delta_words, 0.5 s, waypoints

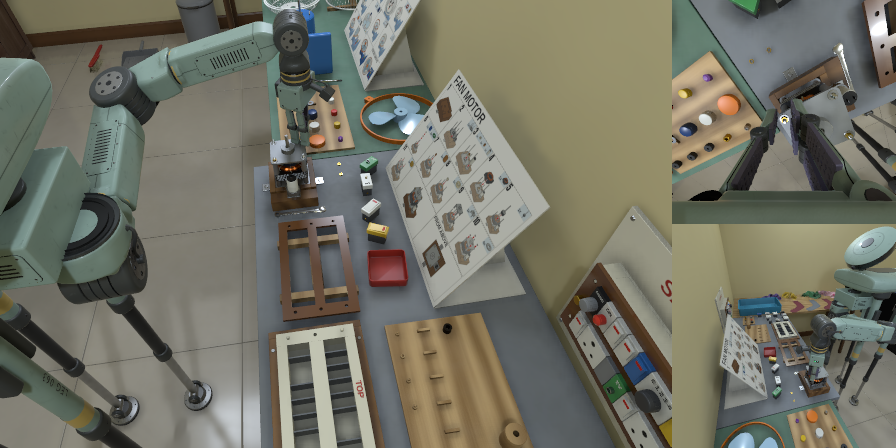R -103 641 847, 0 100 0, -37 0 -93, 17. Base. Camera 770, -3 75 66, 100 4 0

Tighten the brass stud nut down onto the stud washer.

R right 2 up 12 near 1 ccw 2 close 2 B500500500
